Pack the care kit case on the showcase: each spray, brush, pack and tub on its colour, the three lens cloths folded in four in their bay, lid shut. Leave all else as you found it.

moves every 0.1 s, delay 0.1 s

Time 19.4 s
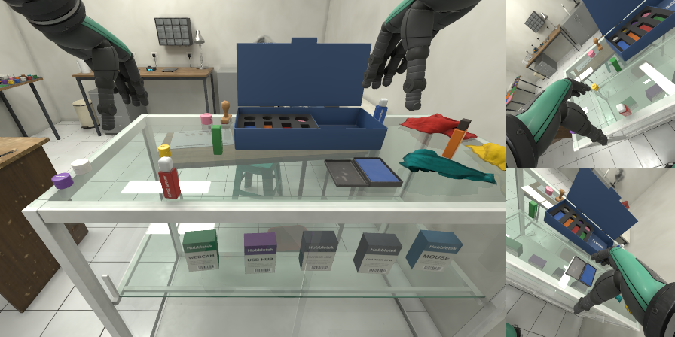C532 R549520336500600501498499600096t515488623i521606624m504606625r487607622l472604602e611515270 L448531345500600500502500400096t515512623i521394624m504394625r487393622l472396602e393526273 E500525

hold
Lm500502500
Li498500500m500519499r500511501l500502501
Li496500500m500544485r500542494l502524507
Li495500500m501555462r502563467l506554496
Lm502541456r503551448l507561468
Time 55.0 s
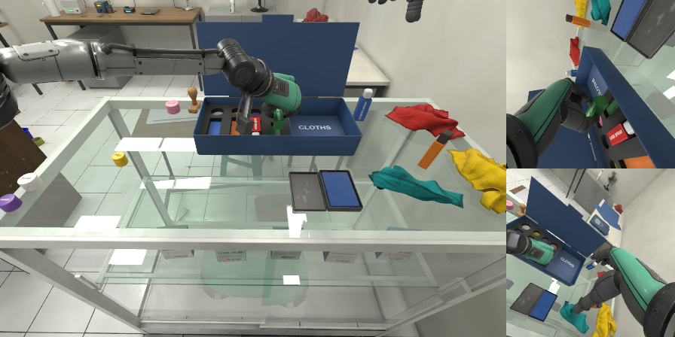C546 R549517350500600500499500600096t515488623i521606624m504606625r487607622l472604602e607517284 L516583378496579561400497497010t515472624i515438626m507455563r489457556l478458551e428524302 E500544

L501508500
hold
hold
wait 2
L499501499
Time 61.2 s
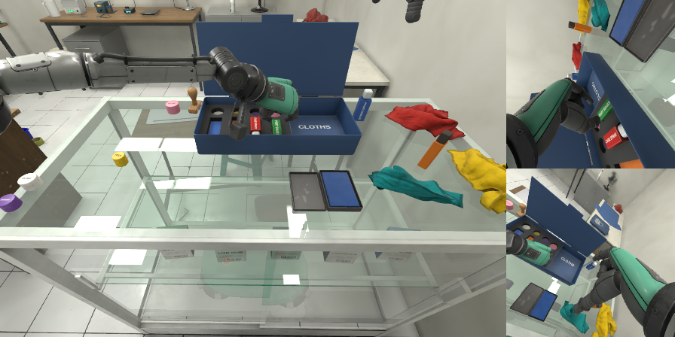C546 R549517350500600500499500600071t515488623i515605624m506543575r490540566l479539561e607517284 L516583376502580560400501501017t515476625i515431625m506457574r490460566l478461560e425526302 E500544

Rr500500499l500500498
Rt500501500i500496501l500500498 Lt500501500i500499500
R503501499500501501500t500506502i500488502 L498496499t500506500i500494500
R507504498501502502500t500512501i500483501 L496492498t500512500i500488500
R513507496502504504500t500515501i500486501 L493486495t500511500
R518509495503506505500i500489500 L491481493e490489495
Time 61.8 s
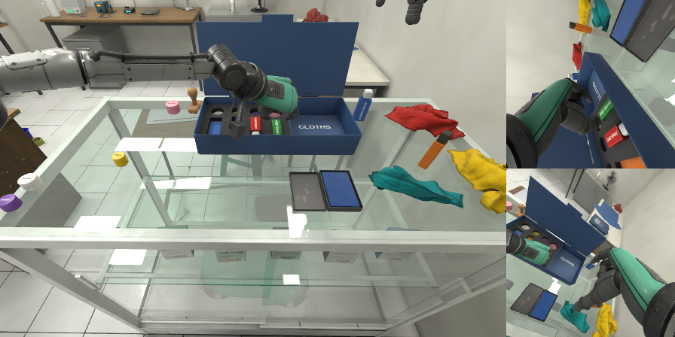C546 R551518350498600501501499600055t515497625i515590625m506543575r490540566l479539560e610519282 L515581376502580560400501501029t515484625i515422626m506457574r490460566l478461560e423524301 E500544

R524512494503507507500t500510500i500490500 L487476491e485486492
R529514493504508508500t500512500i500496500 L482474490499498500500e483484490
R534516492505510509500i500496500 L474477490499494500500
R537520491505512510500t500504500i500494500m500500499r500500499l500500499 L466486489499489500500
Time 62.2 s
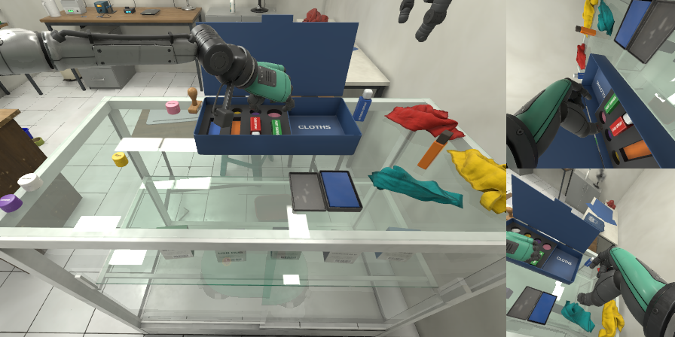C546 R561524348488599508512494599036t515511625i515581626m506543575r490540566l479539560e620526270 L508571372501580560400502499035t515488625i515419625m506457574r490460566l478461560e415518296 E500544

R539520491505512511500t500498500i500499500r500501500l501500500 L462493490498486500500
R539521490505512511500t500501500i500499500 L462498492498485499500
R539521490505512511500t500511499i501490499m500500499r500500499l500500499 L462502493498484499500
R539521491506512511500t500500499i500500499r500500499l500500499 L462502493498484500500
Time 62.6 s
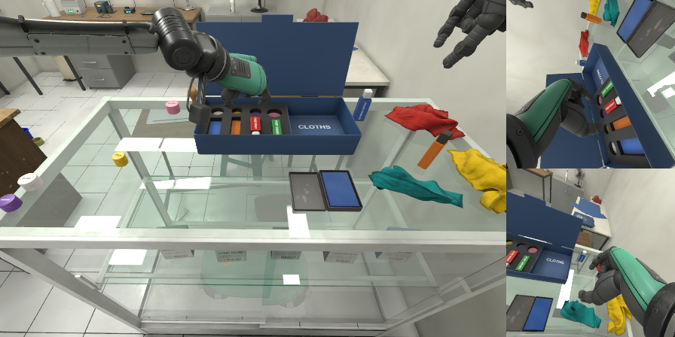C546 R577532345475595518531490595032t515513625i515578626m506543574r490541566l479539560e628531249 L492568368490581557402503479035t515488625i515419625m506457574r490460566l478461560e404515289 E500544

R539521491506512511500t500501500i500502500m500500501r500500501l500501500 L462502493499484500500e480498483
R539521490505512511500t499496500i499506500r500500501l500500501 L463502493499484500500e481499483
R539521490505512511500t500499500 L463501493498484499500e482501483
R538521490506512511500 L462502493498485499500e483503483
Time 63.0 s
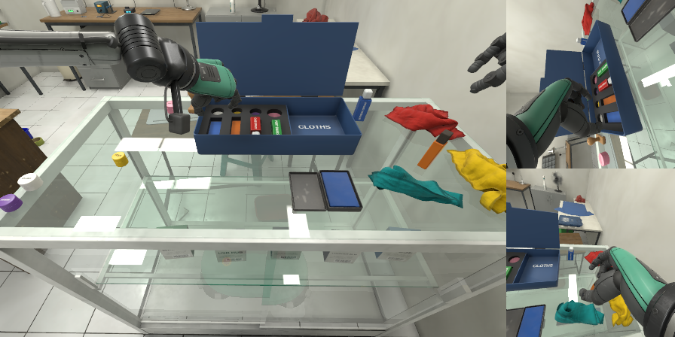C546 R593541342463588531548490587030t515516624i515578625m506543574r490540566l479539560e630531228 L476569364478583552410503457035t515488625i515419625m506457574r490460566l478461560e395515281 E500544

R538521491506512511500 L462502494498485500500
R538521491505512511500 L462502494498484500500
R539522490505512511500 L462502494498484500500
R538522490506512511500e492501475 L463502494499484500500
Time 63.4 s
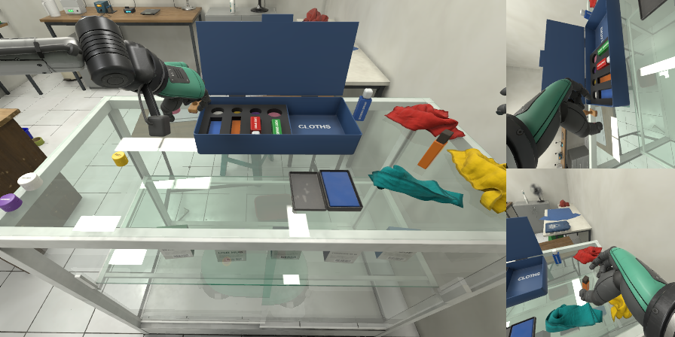C546 R609550338456578544564493577030t515515624i515578625m506543575r490540566l479539560e627529213 L459570361468584543422503437035t515488625i515419625m506457574r490460566l478461560e389517274 E500544

R535526494506512511500e494503482 L463501493499484500500e488503484
R530533499505512510500e497502490 L462501493498485500500
R517538508504509508500e502503505 L462500494498485499500
R502544516502506505500 L462504494498484499500
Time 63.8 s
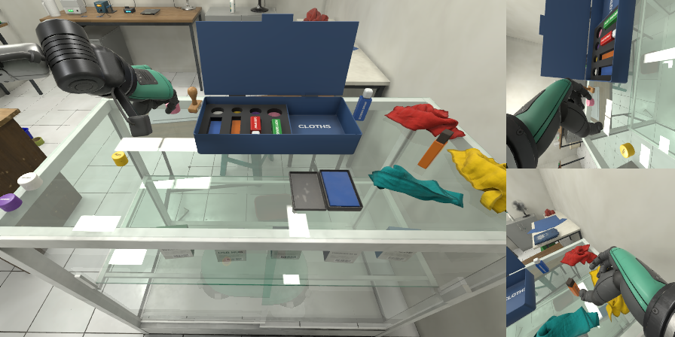C546 R623562338453567558577498564030t515515624i515578625m506543575r490540566l479539560e626531209 L443571358460585533438502421035t515488625i515419625m506457574r490460566l478461560e383519267 E500544

R490539522501503502500 L464501496499485500500
R485537522 L467503496498486500500
R485529520 L472501496498488500500
R488524516 L477501496499491500500
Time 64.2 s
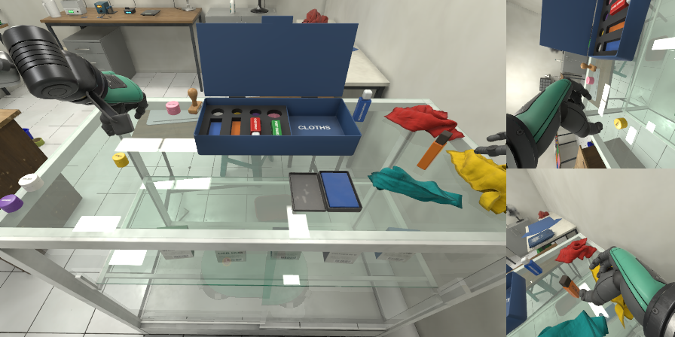C546 R619578346453564560579500562030t515515624i515578625m506543575r490540566l479539560e629534219 L428572355455586522456500410035t515488625i515419625m506457574r490460566l478461560e380522261 E500544

R491517512 L482500497500493500500
R493512509 L487500497500495500500
R496507505 L492500498499497500500
R498503502
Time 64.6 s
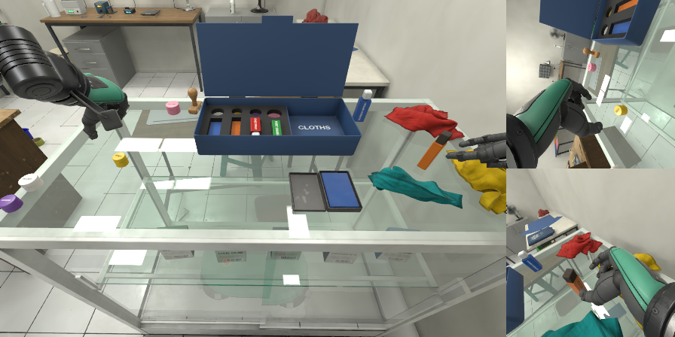C546 R615585351453564560579500561030t515515624i515578625m506543575r490540566l479539560e630536225 L421573353453587517465500406035t515488625i515419625m506457574r490460566l478461560e379524259 E500544

hold
hold
R499501501
R497503502
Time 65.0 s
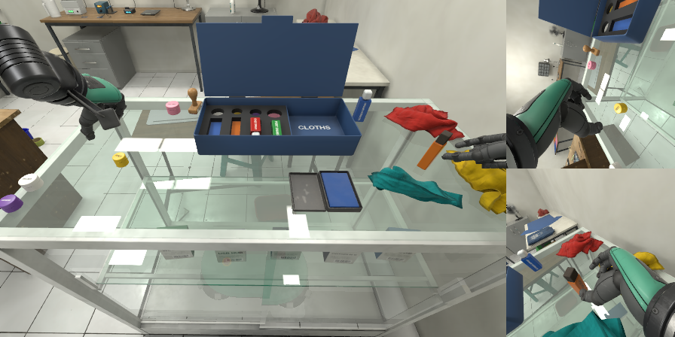C546 R615586352453564561579500561030t515515624i515578625m506543575r490540566l479539560e630536225 L421573353453587517465499406035t515488625i515419625m506457574r490460566l478461560e379524259 E500544

R494506504
R493508505
R492509506
R492508506
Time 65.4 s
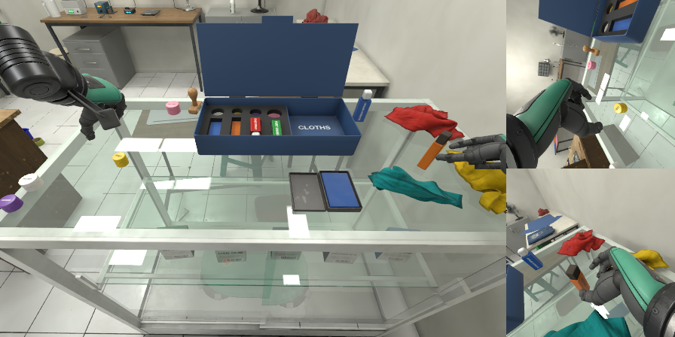C546 R612589353453564561579500561030t515515624i515578625m506543575r490540566l479539560e630536229 L421573353453587517465499406035t515488625i515419625m506457574r490460566l478461560e379524259 E500544

R494507504
R496505503
R498502501
hold
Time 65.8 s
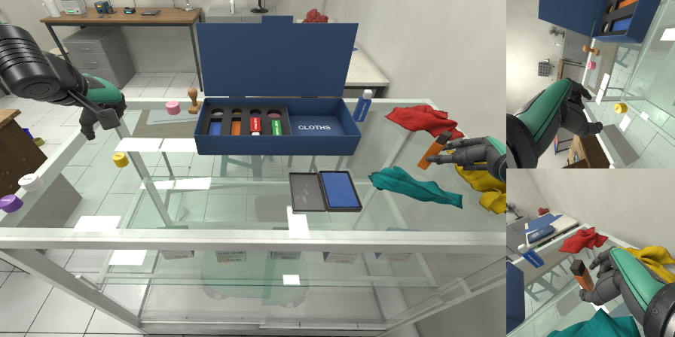C546 R610591355453564561579500561030t515515624i515578625m506543575r490540566l479539560e630537231 L421573353453587517465499406035t515488625i515419625m506457574r490460566l478461560e379524259 E500544

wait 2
Rt500503500i500497500
R500500500t500505500i500495500
hold
Rt500504500i500496500
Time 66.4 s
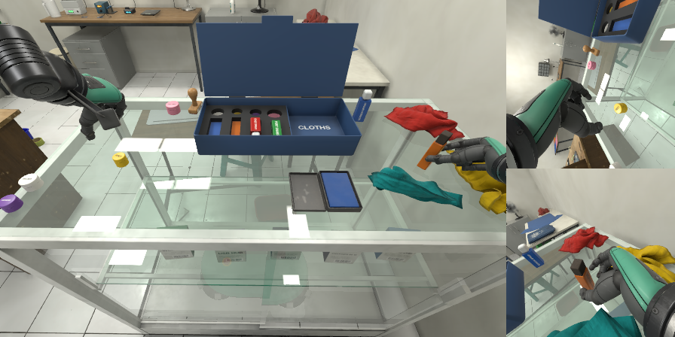C546 R610591355453564561579500561024t515519624i515574625m506543574r490540566l479539560e630537231 L421573353453587517465499406035t515488625i515419625m506457574r490460566l478461560e379524259 E500544

Rt500504500i500496500
Ri500496500
Rt500503500i500496500
Rt500504500i500496500
Ri500496500
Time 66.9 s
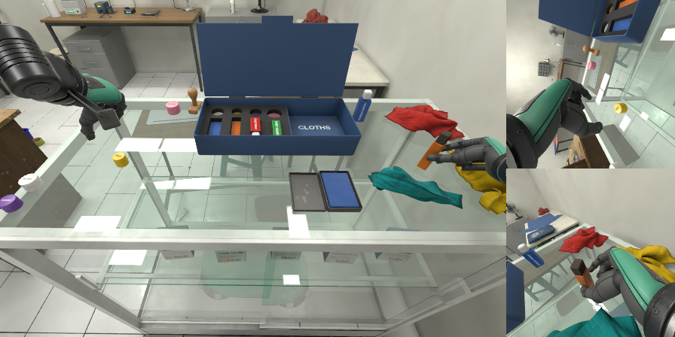C546 R610591355453564561579500561017t515524624i515570625m506543574r490540566l479539560e630537231 L421573353453587517465499406035t515488625i515419625m506457574r490460566l478461560e379524259 E500544

Rt500504500i500496500
Rt500504500i500496500
Rt500504500i500496500
Rt500504500i500496500
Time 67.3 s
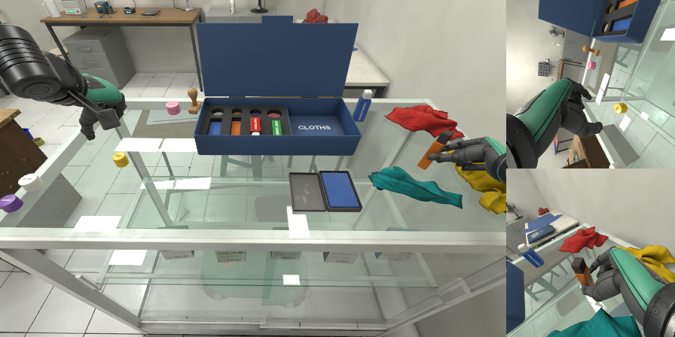C546 R610591355453564561579500561011t515528624i515566625m506543574r490540566l479539560e630537231 L421573353453587517465499406035t515488625i515419625m506457574r490460566l478461560e379524259 E500544

Rt499500500i500499500
Rt500504499i500495499m500500499r500500499l500500499
Rt501509497i501491497m500500497r500500497l501500497
Rt501512497i501489497
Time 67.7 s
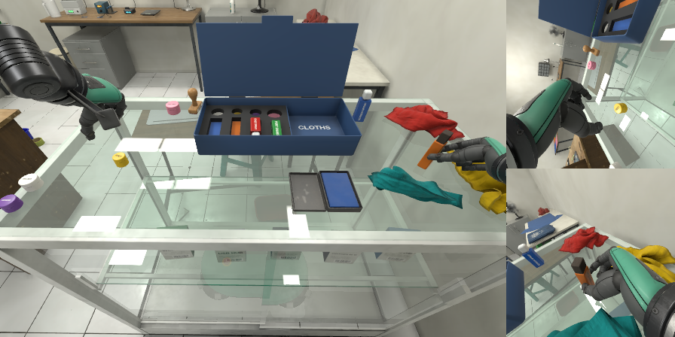C546 R610591355453564561579500561010t515528624i515564626m506543574r490540566l478539559e630537231 L421573353453587517465499406035t515488625i515419625m506457574r490460566l478461560e379524259 E500544

Rm500500497r500500497l501501497
Ri502489497m500500497r500500497l501500497
Rt501511497m500500497l500500498
Rm500500497r500500497l500500498
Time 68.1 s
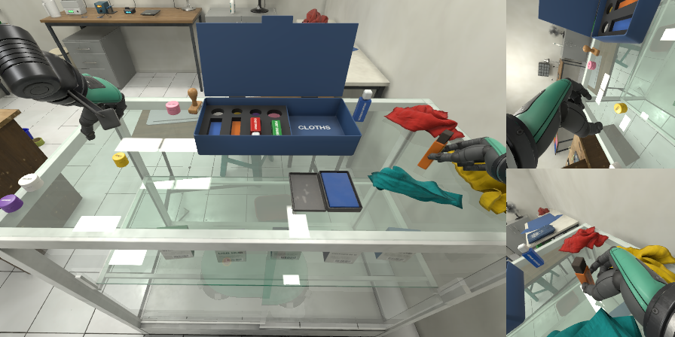C546 R610591355453564561579500561009t515529624i516564625m506543570r491540561l479539555e630537231 L421573353453587517465499406035t515488625i515419625m506457574r490460566l478461560e379524259 E500544

R500499500
R500495500m500500497r500500497l500501498
R500490500
R500485500m500500497r499501498l500501498
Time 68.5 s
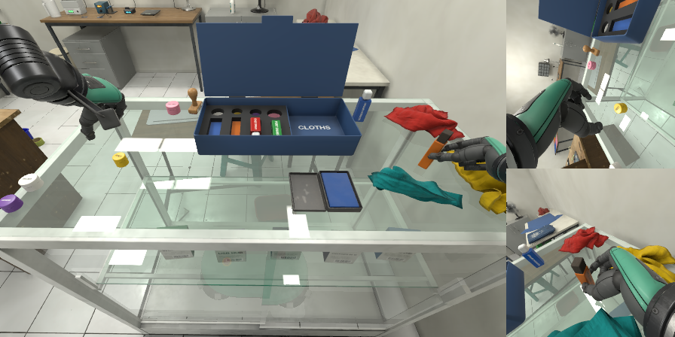C546 R610589355453564561579500561009t515530624i516564625m506543566r491540558l479540553e630536230 L421573353453587517465499406035t515488625i515419625m506457574r490460566l478461560e379524259 E500544

R500479500
R500473500
R499469500i501489497m500501498r500501499l500501499
R500468500
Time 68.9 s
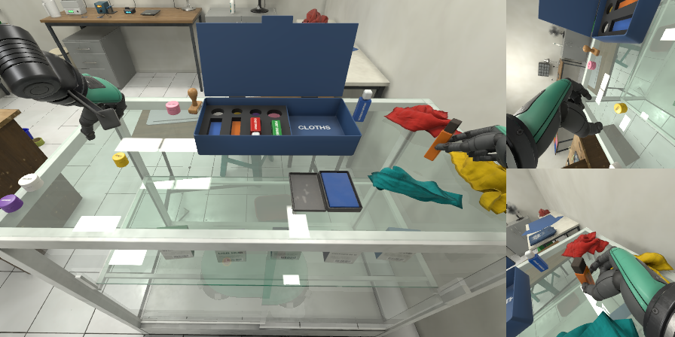C546 R610579355453564561579500561009t515530624i516564625m506544564r490541557l478541552e630535228 L421573353453587517465499406035t515488625i515419625m506457574r490460566l478461560e379524259 E500544

R500468500e500501495
R500471500m500501500r500502499e500503497
R499476500
R500482500
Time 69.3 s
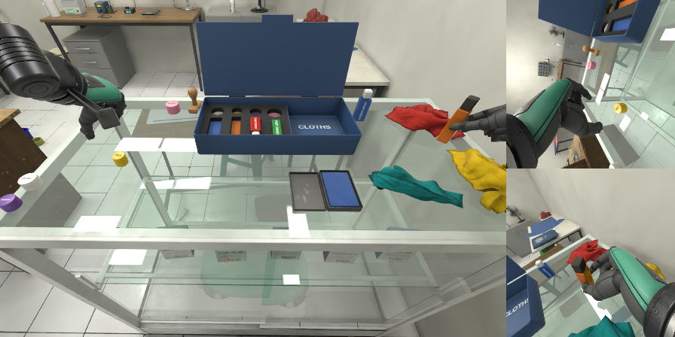C546 R610567355453564561579500561009t515530624i515564625m506545563r490542556l478542551e630535226 L421572353453587517465499406035t515488625i515419625m506457574r490460566l478461560e379524259 E500544

R500488500
R500493500
hold
hold
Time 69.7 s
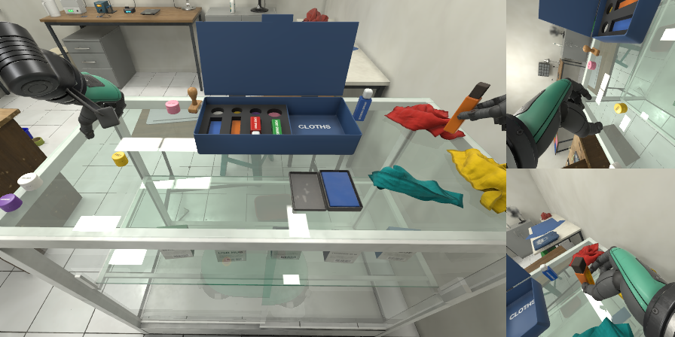C546 R610563355453565560579500561009t515530624i515564625m506545563r490543556l478542551e630535226 L421572353453587517465499406035t515488625i515419625m506457574r490460566l478461560e379524259 E500544

hold
R499499502500500502500
R497498504500501504500
R495497506501503506500
R493497507501504508500
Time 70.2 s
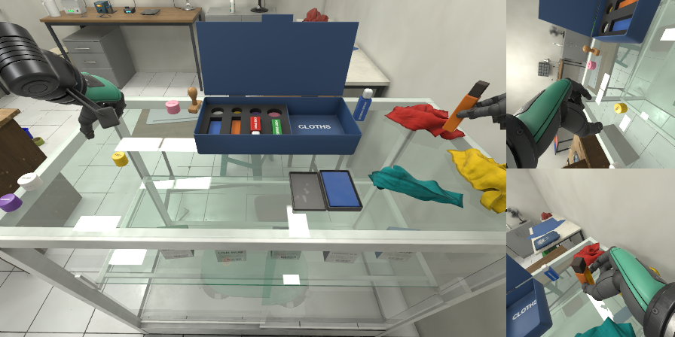C546 R609562356451562562580504560009t515530624i515564625m506545563r490543556l478542551e630535228 L421572353453587517465499406035t515488625i515419625m506457574r490460566l478461560e379524259 E500544

R491497509500504511500
R490496511500504513500
R488495513501505515500
R486495514501507516500
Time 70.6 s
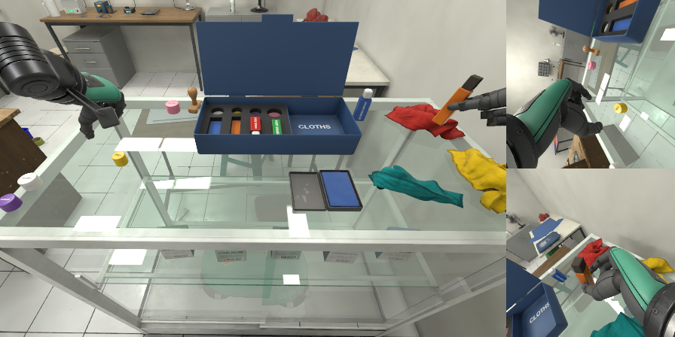C546 R604561361445552565582518555009t515530624i515564625m506545563r490543556l478542551e630535233 L421572353453587517465499406035t515488625i515419625m506457574r490460566l478461560e379524259 E500544

R485495515501507517500
R485495515500507517500
R485495514500507517500
R485495514500507517500
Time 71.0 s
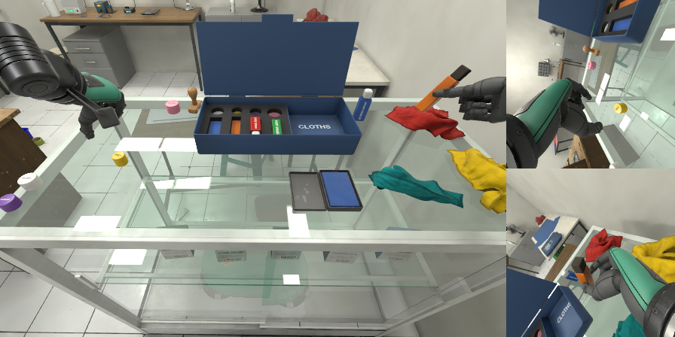C546 R597558367440537571580539546009t515530624i515564625m506545563r490543556l478542551e630535240 L421572353453587517465499406035t515488625i515419625m506457574r490460566l478461560e379524259 E500544

R485496514499506517500
R484496513499506517500
R484496513499507517500
R484496513499507517500
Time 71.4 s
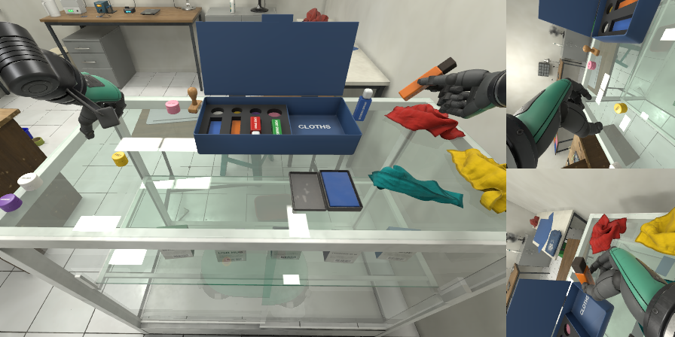C546 R591556373440523576571559538009t515530624i515564625m506545563r490543556l478542551e629534247 L421572353453587517465499406035t515488625i515419625m506457574r490460566l478461560e379524259 E500544

R484496512498506517500
R484497512498506517500
R484498512498507516500
R483498511497507516500
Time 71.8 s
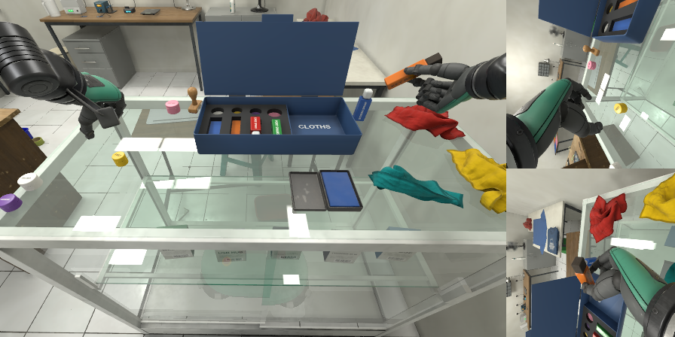C546 R585554378442512581559574531009t515530624i515564625m506545563r490543556l478542551e627534254 L421572353453587517465499406035t515488625i515419625m506457574r490460566l478461560e379524259 E500544

R483497510497507517500e496496515
R483497510497507517500
R482498510497507516500
R482500510496507516500
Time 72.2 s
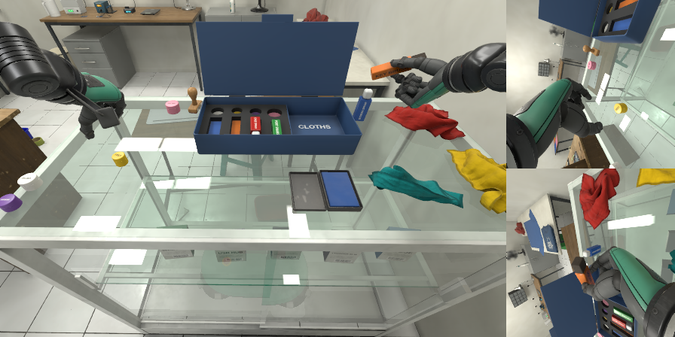C546 R577553383450502587540589521009t515530624i515564625m506545563r490543556l478542551e625534260 L421572353453587517465499406035t515488625i515419625m506457574r490460566l478461560e379524259 E500544

R482500509496507516500
R481499508496507517500
R481499508496507517500
R481500507495507516500
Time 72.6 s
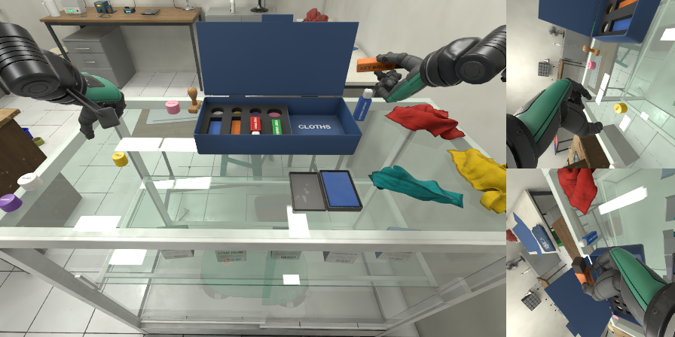C546 R570553387458497591521597512009t515530624i515564625m506545563r490543556l478542551e622534267 L421572353453587517465499406035t515488625i515419625m506457574r490460566l478461560e379524259 E500544

R481500507495506516500
R480500507495506516500
R480501506495507516500
R480501505494507515500
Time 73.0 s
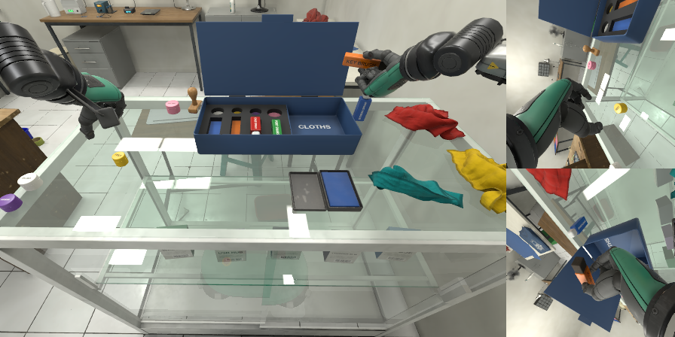C546 R562553390468496595498600503009t515530624i515564625m506545563r490543556l478542551e619535273 L421572353453587517465499406035t515488625i515419625m506457574r490460566l478461560e379524259 E500544

R480501504494507515500
R479502504494507516500
R478503503493507516500
R478502503493507515500e490498513
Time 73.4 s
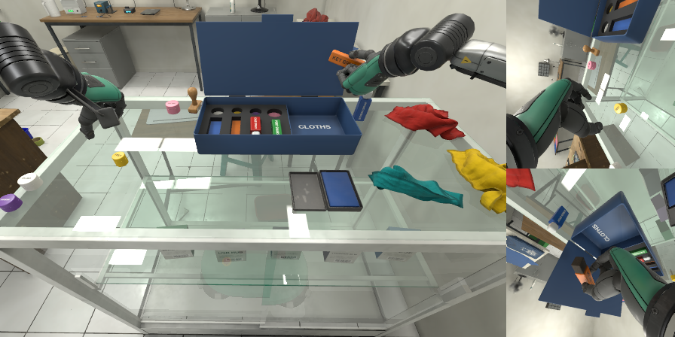C546 R554554392479499598476597495009t515530624i515564625m506545563r490543556l478542551e615536278 L421572353453587517465499406035t515488625i515419625m506457574r490460566l478461560e379524259 E500544

R478502503493507515500
R477502502493507515500
R476503501492507515500
R477502500492507515500
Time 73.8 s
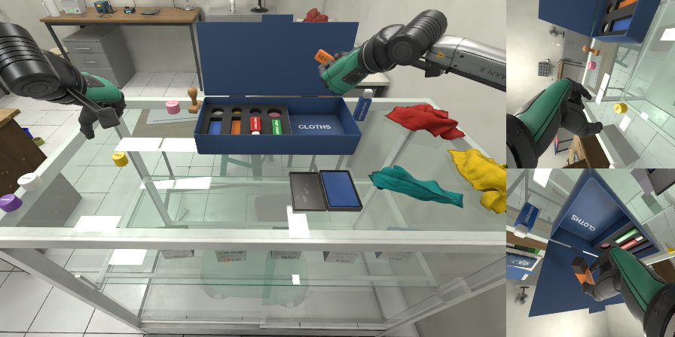C546 R545555393489507599454588489009t515530624i515564625m506545563r490543556l478542551e610536284 L421572353453587517465499406035t515488625i515419625m506457574r490460566l478461560e379524259 E500544

R477503499492507515500
R476503499492507514500
R475503499491507514500
R475502498491507514500
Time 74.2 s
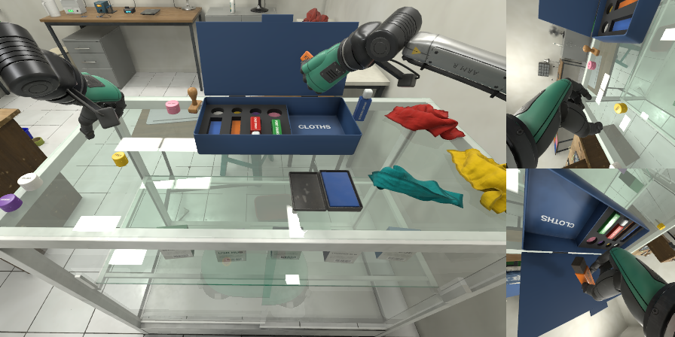C546 R535557392497518598435575484009t515530624i515564625m506545563r490543556l478542551e605537289 L421572353453587517465499406035t515488625i515419625m506457574r490460566l478461560e379524259 E500544

R475502497491507514500
R475503496491507514500
R474503495490507513500
R474502495490507513500e486499510
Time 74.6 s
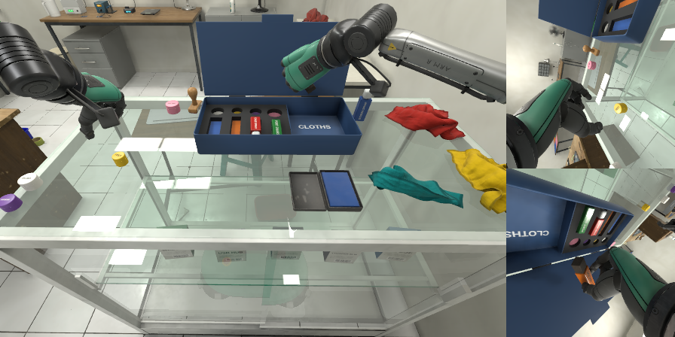C546 R524559391502532595420557482009t515530624i515564625m506545563r490543556l478542551e599538293 L421572353453587517465499406035t515488625i515419625m506457574r490460566l478461560e379524259 E500544

R474502495490507513500e487499509
R474503494490507513500
R473503493489507513500
R473501493489508513500
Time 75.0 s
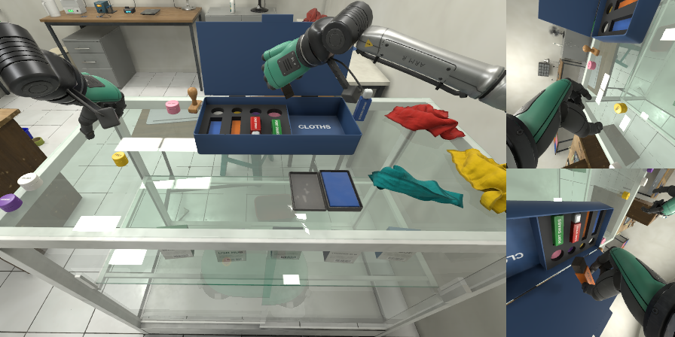C546 R513561388504547588409538484009t515530624i515564625m506545563r490543556l478542551e594538297 L421572353453587517465499406035t515488625i515419625m506457574r490460566l478461560e379524259 E500544

R473502491489508512500
R473502490489507512500
R473501490488507512500
R472502490488507512500
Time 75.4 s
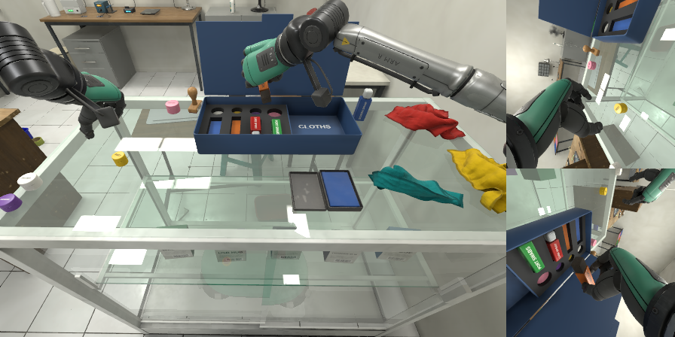C546 R502562384503562578402519489009t515530624i515564625m506545563r490543556l478542551e587540300 L421572353453587517465499406035t515488625i515419625m506457574r490460566l478461560e379524259 E500544

R472506491488507512500
R473514493489507511500
R479525498492505508500
R487534502496502504500e490512502
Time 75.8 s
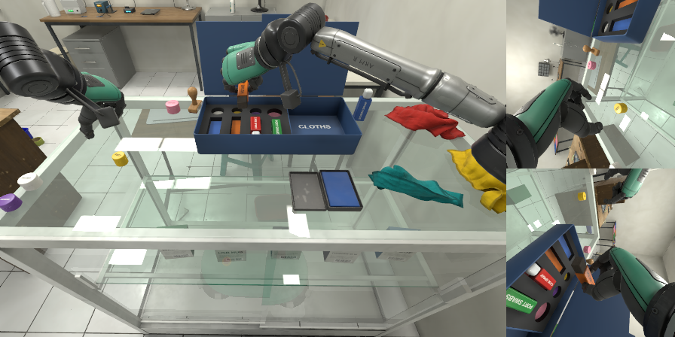C546 R490567380500575566400502498009t515530624i515564625m506545563r490543556l478542551e581544302 L421572353453587517465499406035t515488625i515419625m506457574r490460566l478461560e379524259 E500544

R493535505
R496529505
R497522503
R499514503
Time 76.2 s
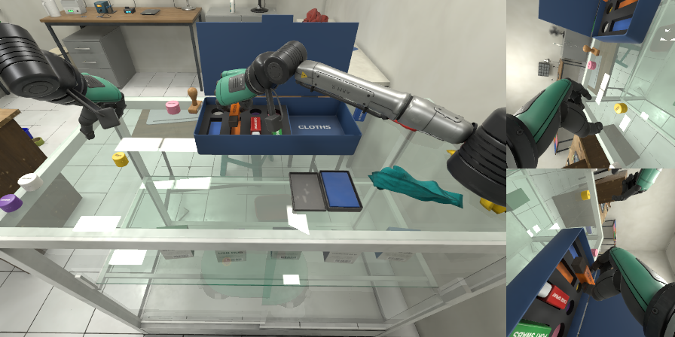C546 R487582382499576564400499499009t515530624i515564625m506545563r490543556l478542551e578549302 L421572353453587517465499406035t515488625i515419625m506457574r490460566l478461560e379524259 E500544

R500508501
hold
hold
R500499500
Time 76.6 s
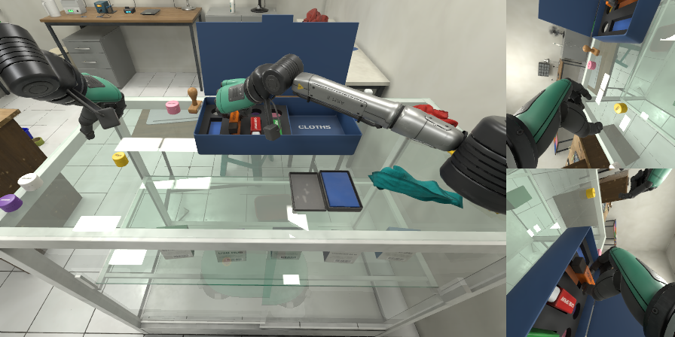C546 R487584383499576565400500499009t515530624i515564625m506545563r490543556l478542551e578550302 L421572353453587517465499406035t515488625i515419625m506457574r490460566l478461560e379524259 E500544

hold
R500500500
R500501499
R500502498500499499500
R500502497501499498500
R501502497501499498500
